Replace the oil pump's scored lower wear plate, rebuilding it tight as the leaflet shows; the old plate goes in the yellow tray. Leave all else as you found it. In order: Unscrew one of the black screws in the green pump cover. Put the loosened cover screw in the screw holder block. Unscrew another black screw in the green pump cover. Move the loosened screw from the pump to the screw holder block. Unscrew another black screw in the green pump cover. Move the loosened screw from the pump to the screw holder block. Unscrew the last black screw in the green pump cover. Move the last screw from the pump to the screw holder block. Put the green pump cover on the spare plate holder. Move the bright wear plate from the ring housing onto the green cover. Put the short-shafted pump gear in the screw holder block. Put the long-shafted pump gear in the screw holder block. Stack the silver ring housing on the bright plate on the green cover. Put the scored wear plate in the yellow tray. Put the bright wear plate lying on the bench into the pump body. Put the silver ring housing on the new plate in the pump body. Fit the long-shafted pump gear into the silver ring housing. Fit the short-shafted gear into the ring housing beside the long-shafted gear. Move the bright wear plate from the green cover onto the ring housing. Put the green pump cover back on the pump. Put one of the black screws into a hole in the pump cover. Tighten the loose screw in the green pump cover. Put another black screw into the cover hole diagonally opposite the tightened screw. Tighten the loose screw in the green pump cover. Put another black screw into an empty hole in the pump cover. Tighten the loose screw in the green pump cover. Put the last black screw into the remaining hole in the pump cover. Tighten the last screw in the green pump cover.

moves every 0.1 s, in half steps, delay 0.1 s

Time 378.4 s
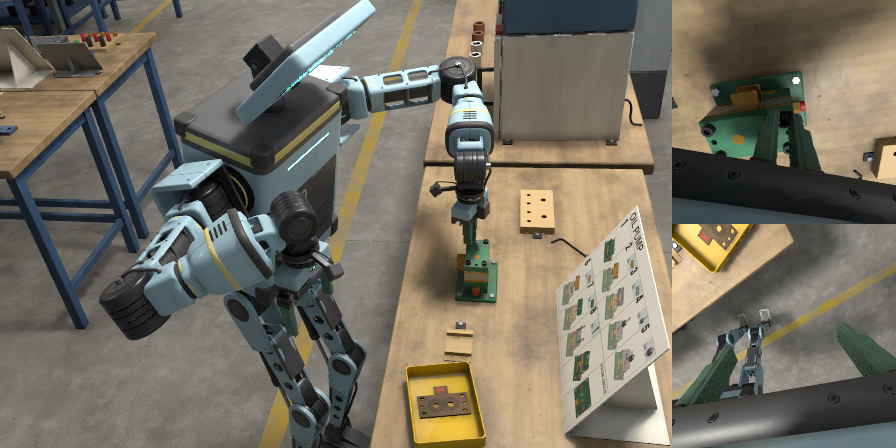C536 R464724488500600501448501415110e393695471 L554777595500600500572500569012e559702669

L506500500498584498500
L506500498498538498500
hold
hold
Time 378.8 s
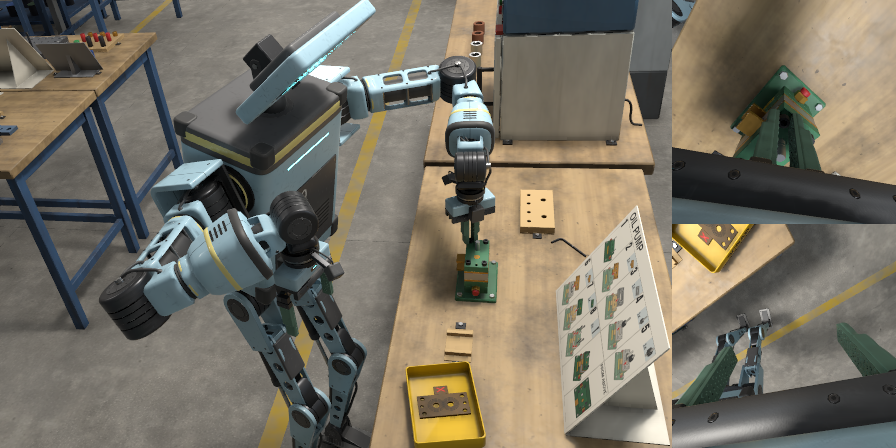C536 R464724488500600501448501415110e393695471 L555777595500600500596500526012e558703669

L504500498500496500510
L504500498500486500507
L502500500500472500500
L500500500500438498500e500496500
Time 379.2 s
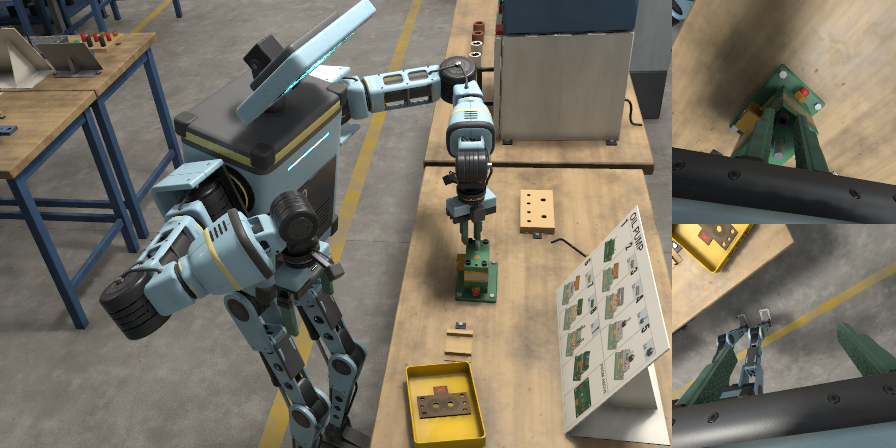C536 R464724488500600501448501415110e393695471 L555777595500600500595500531020e559703669

L498500500500404498500
L498500500500390500500
L500500500500388500500e500500502
L502500500500388500500
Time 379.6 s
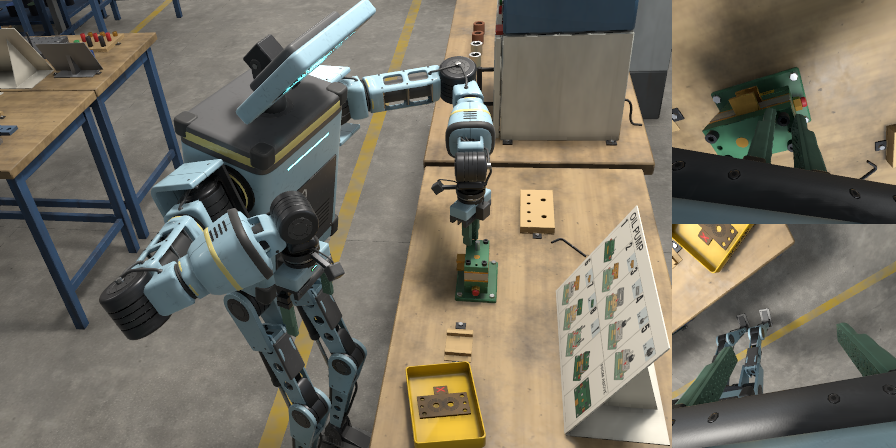C536 R464724488500600501448501415110e393695471 L555777595500600500550500587019e558703669

L500500500500388500500
L500500502500388500500e500498500
L500500500500388500500
L500500500500388500500
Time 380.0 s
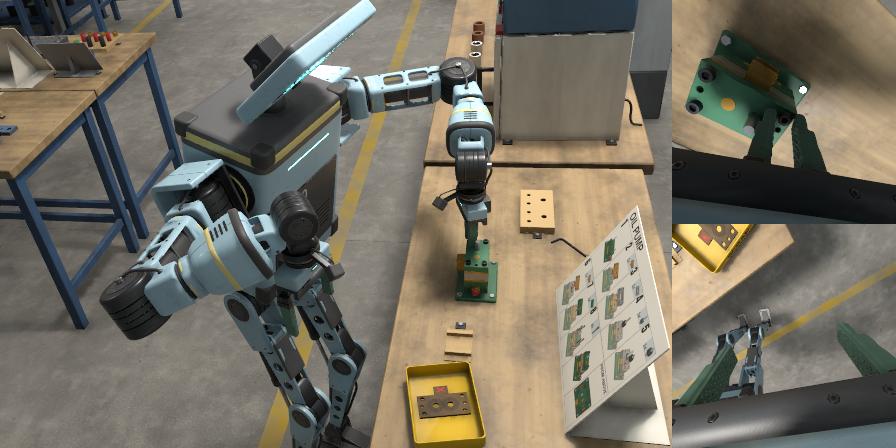C536 R464724488500600501448501415110e393695471 L555777595500600500478500598019e558703669

L500502500500386500500e500502500
L500500500500386500500
L500500500500388500500
L500500500500388500500e500502498
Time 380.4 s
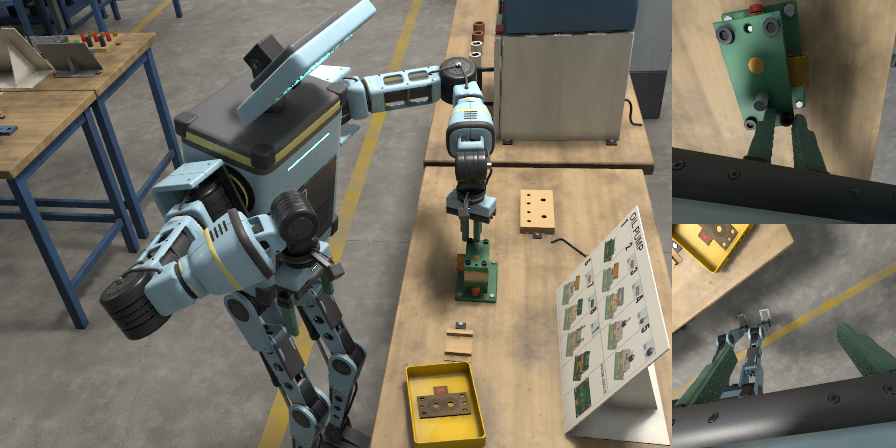C536 R464724488500600501448501415110e393695471 L555777595500600500407501537019e558704669

L500500500500388500500
L500498500500388500500
L500500500500388500500e500500500
L500500500500388500500
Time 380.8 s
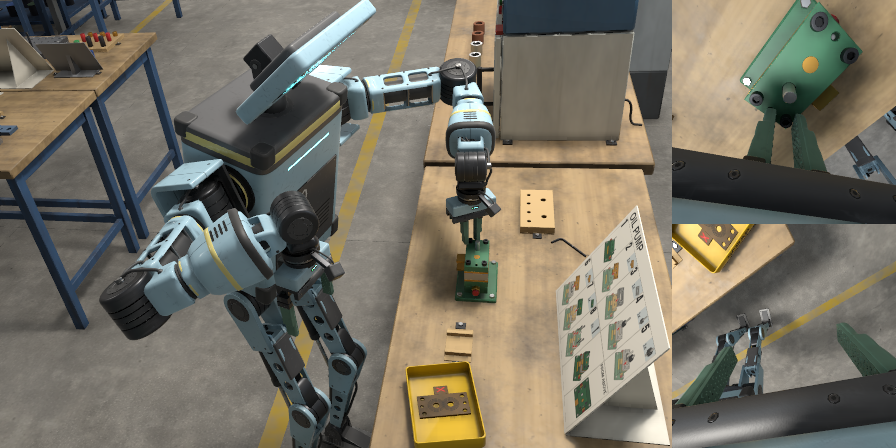C536 R464724488500600501448501415110e393695471 L555777595501600500407500465019e558705669

L500500500500388500500
L500500500500386500500e500502500
L500500500500388500500
L498500500500388500500
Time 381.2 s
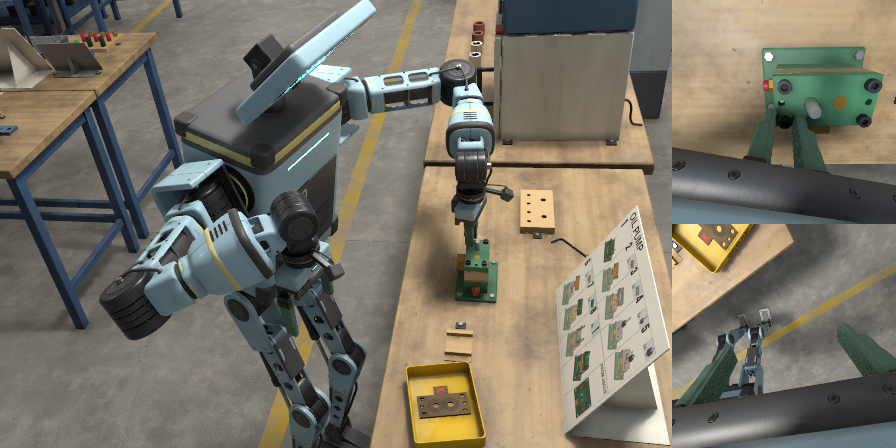C536 R464724488500600501448501415110e393695471 L555777595501600500466500406019e558705669

L498502500500388500500e500502500
L500500500500392500500
L502498500500430500500
L500500500500474500500
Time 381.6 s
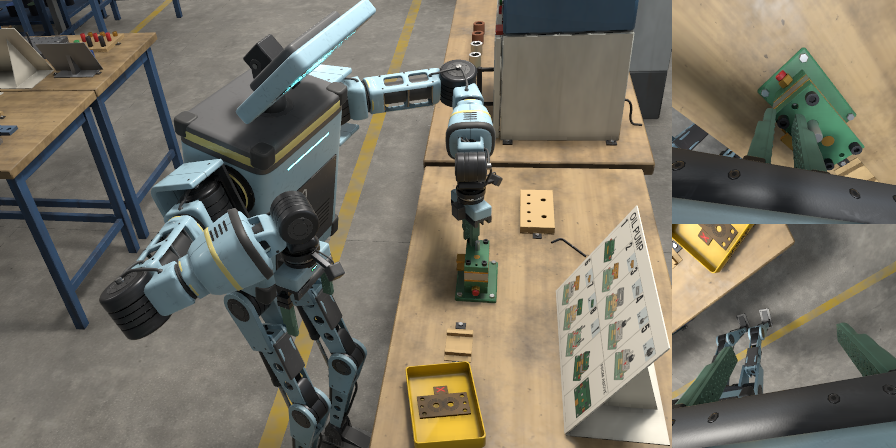C536 R464724488500600501448501415110e393695471 L555777595500600500547500412019e558705669

hold
hold
L500500500500512500481
L500500500500530500500
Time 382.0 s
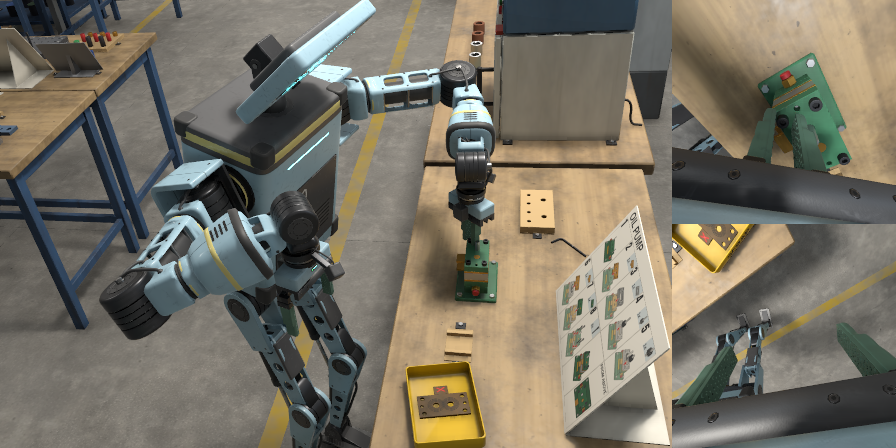C536 R464724488500600501448501415110e393695471 L555777595500600500557500418019e558706669

L500500500500564500500e502494500
L502500500498596500500
L502500500500610500500e500494500
L500500500500612500500
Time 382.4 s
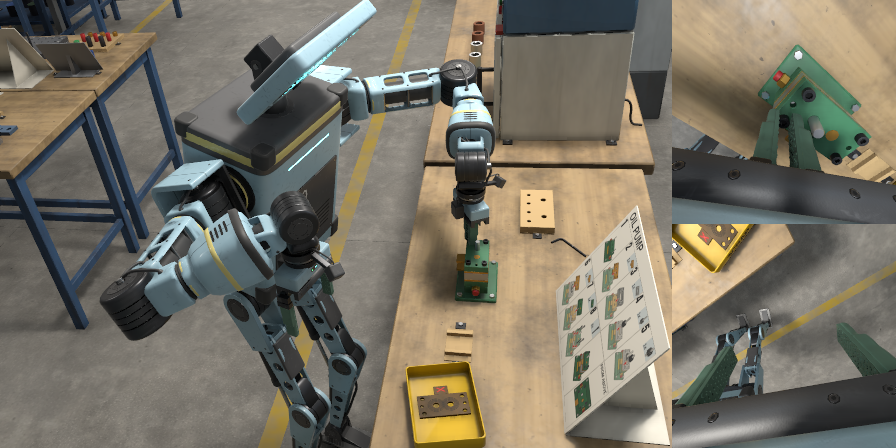C536 R464725488500600501448501415110e393696471 L555777595500600500514500401012e559705670

L500502500500612500500
L500502502500612500500e500496500
L502502502500612500500
L502502502500612500500
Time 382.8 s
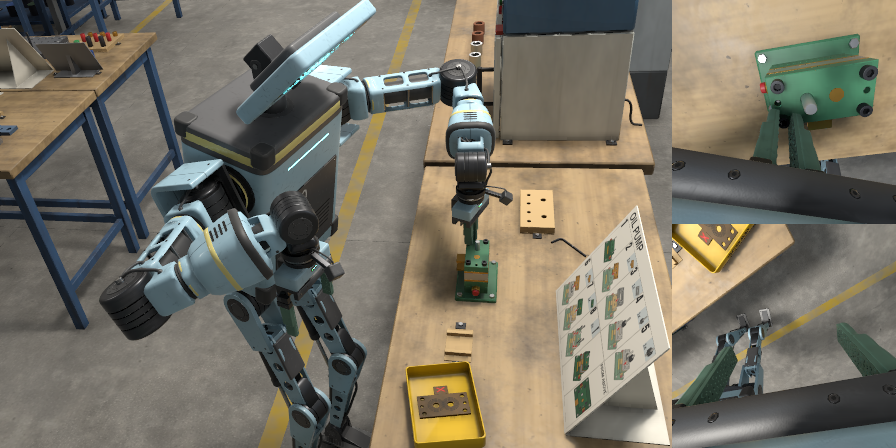C536 R464724488500600501448501415110e393695471 L555777594500600500435500424012e559704669

L502502502500612500500e500496498
L502500504500612500500
L502502504502612498500
L504502504502612498500e500494498
